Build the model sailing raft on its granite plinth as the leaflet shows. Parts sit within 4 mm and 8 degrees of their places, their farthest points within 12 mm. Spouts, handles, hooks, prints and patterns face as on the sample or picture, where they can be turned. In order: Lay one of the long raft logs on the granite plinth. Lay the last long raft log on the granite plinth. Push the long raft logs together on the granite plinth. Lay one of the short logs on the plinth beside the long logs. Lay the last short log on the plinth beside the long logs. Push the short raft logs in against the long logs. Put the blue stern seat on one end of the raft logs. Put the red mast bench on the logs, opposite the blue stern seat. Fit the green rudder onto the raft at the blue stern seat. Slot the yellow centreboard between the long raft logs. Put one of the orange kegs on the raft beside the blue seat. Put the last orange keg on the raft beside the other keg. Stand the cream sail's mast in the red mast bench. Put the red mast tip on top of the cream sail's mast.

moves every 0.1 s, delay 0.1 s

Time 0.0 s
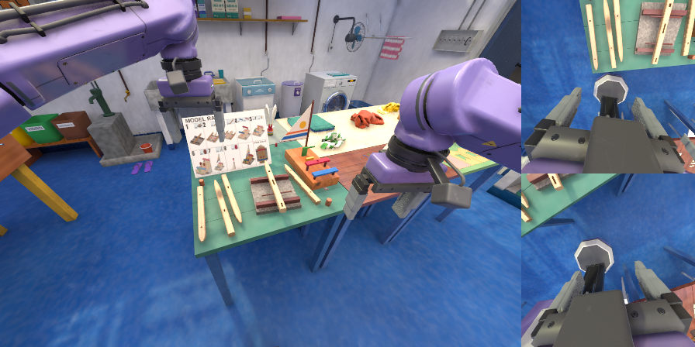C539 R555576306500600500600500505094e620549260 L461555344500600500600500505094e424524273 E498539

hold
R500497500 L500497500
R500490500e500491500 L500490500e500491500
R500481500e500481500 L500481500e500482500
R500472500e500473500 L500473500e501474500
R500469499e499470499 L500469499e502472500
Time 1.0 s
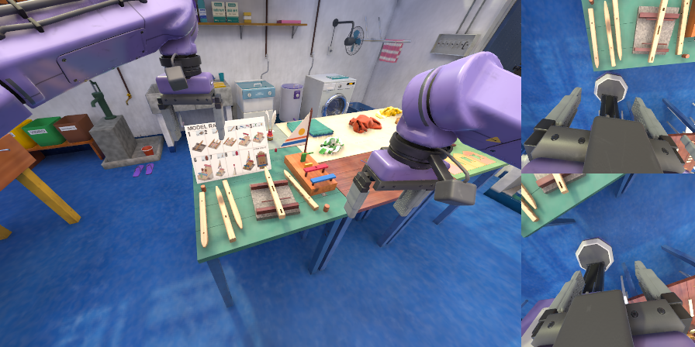C539 R555575306500600500600500505094e620548260 L461554344500600500600500505094e424524273 E498539

hold
hold
hold
B500500497
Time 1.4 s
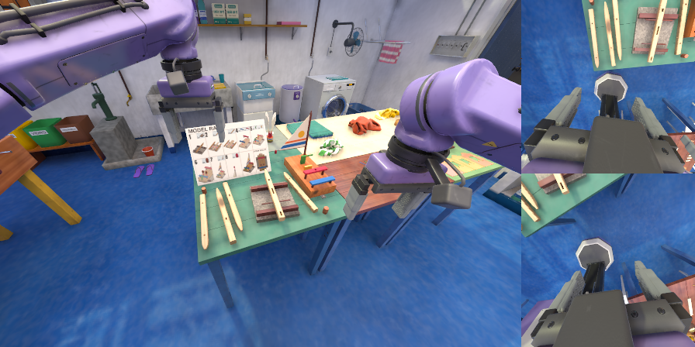C539 R555576306500600500600500505094e620549260 L461555344500600500600500505094e423524272 E498539

B500500488
B500500474
L502500500 B500500460
B500500448
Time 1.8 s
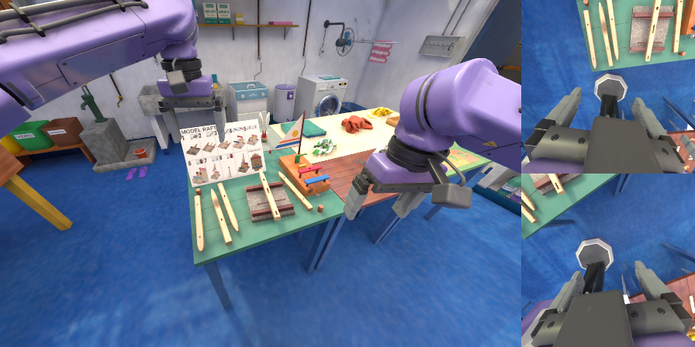C539 R555576306500600500600500505094e620549262 L462555344500600500600500505094e423524271 E498539

R502500499 L503499500 B500500438
L502499500 B500500431
R501500499 B500500426
B500500424
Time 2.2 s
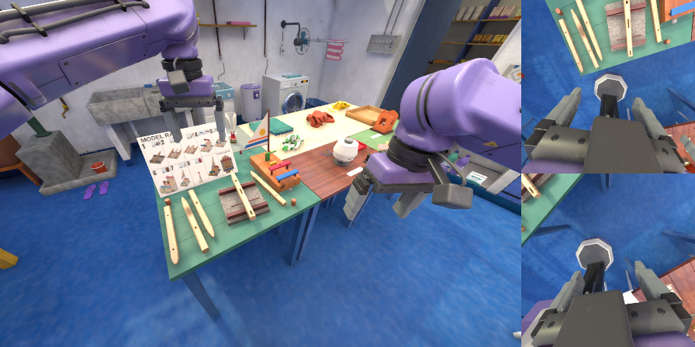C539 R555576306500600500600500505094e619549263 L462555344500600500600500505094e422524270 E498539

B500500423
B500500426
B500500431
B500500439
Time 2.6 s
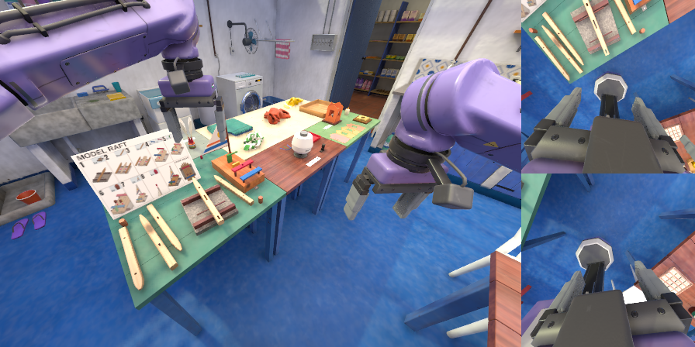C539 R555576306500600500600500505094e619549263 L462555344500600500600500505094e422524271 E498539

B500500449
B500500460
L498500500 B500500473
B500500487
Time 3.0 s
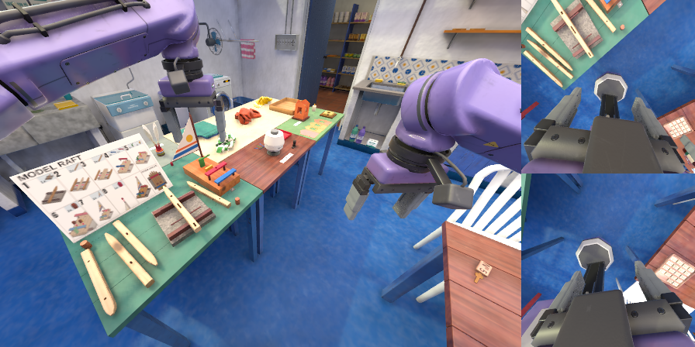C539 R555576306500600500600500505094e619549261 L462555344500600500600500505094e423524272 E498539

R498500501 L497500500 B504500497
B513500501
R498500502 L498501501 B525500501
B537500500
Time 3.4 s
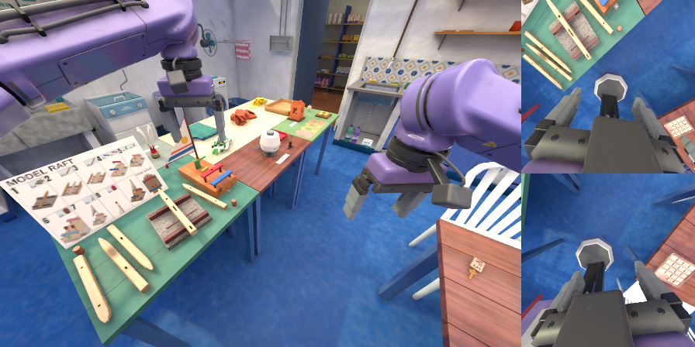C539 R555576306500600501600500505094e620549260 L461554344500600501600500505094e424524273 E498539

B547500500
B555500500
B561500501
B565500500
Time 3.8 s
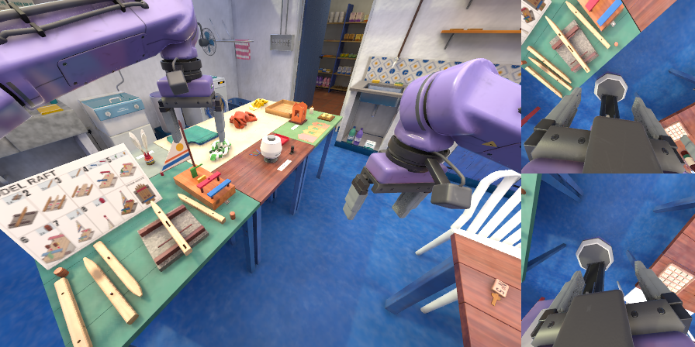C539 R555576306500600500600500505094e620549257 L461555344500600500600500505094e423524269 E498539

B567500500
B567500500
B564500501
B559500501
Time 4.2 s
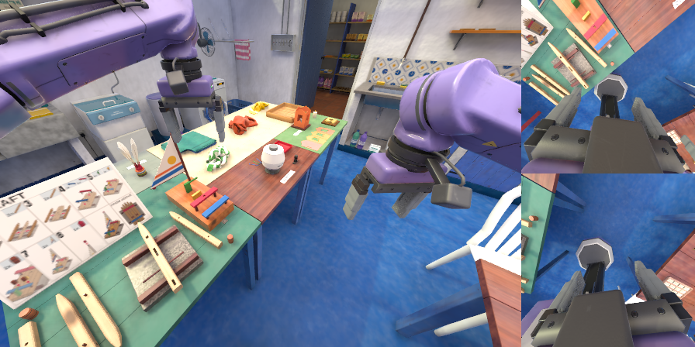C539 R555576306500600500600500505094e620549256 L461555344500600500600500505094e424524269 E498539

B551500500
B542500500
B532500500
B520500500
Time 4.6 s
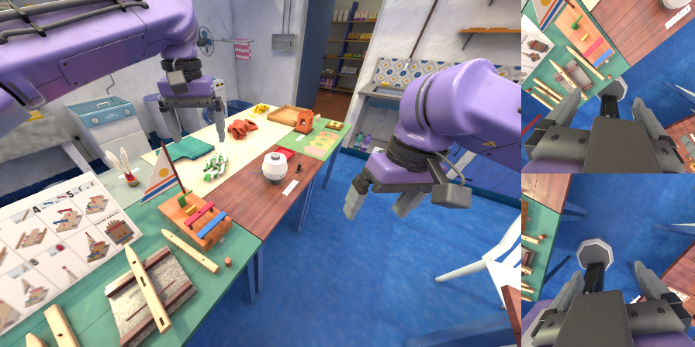C539 R555576306500600500600500505094e620549257 L461555343500600500600500505094e424524270 E498539

B508500501
B501500506
B499500516
B500500528
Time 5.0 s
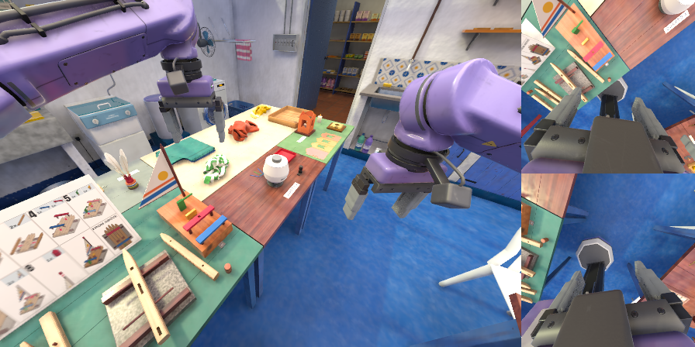C539 R555576306500600500600500505094e620549260 L461555344500600500600500505094e424524273 E498539

R498500502 L498501502 B500500540
L497501503 B500500550
B500500559
L498499498 B500500566
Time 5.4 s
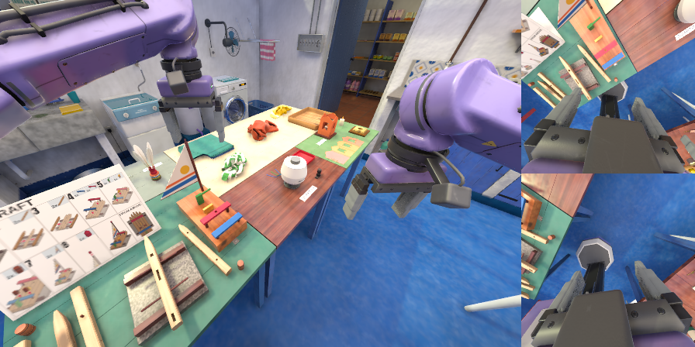C539 R555576306500600500600500505094e621548257 L461555344500600500600500505094e425524273 E498539

B500500572
R499500500 L499500499 B500500576
B500500579
R499500501 B500500581
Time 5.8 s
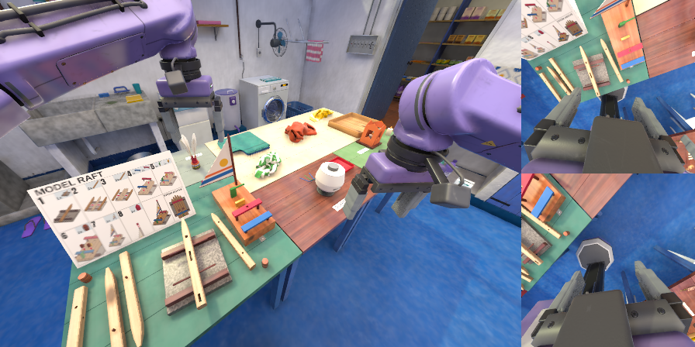C539 R555576306500600500600500505094e621548257 L461555344500600500600500505094e425524275 E498539

B500500580
B500500577
B500500573
B500500567
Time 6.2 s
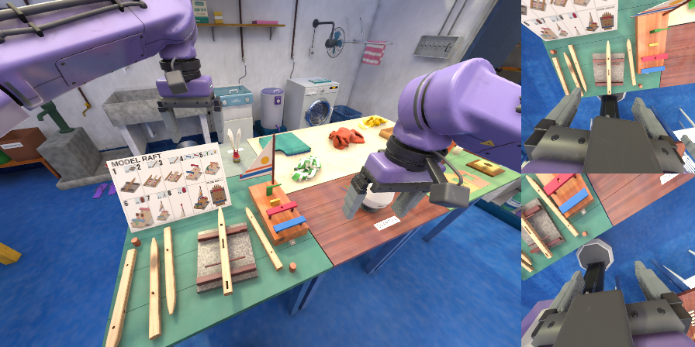C539 R555576306500600500600500505094e621548257 L461555344500600500600500505094e425524274 E498539

B500500560
B500500551
R501500499 B500500541
B500500529
